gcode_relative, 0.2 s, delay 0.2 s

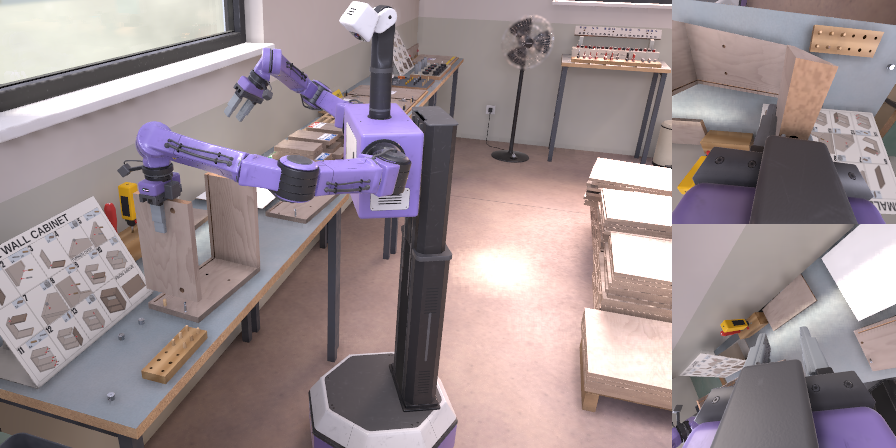R 471 -280 1175, 60 -4 -80, -65 -61 -45, 44. L 624 295 1054, 0 0 -100, 52 85 0, 22. Base. Camera 379 1633 1663, -11 -90 -42, -99 12 1

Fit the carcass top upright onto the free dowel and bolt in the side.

T1 G91 G1 X0.0 Y0.0 Z0.0 A0.0 B0.0 C0.0 S44.2
T2 G91 G1 X0.4 Y0.0 Z-9.0 A0.0 B0.0 C0.0 S0.0
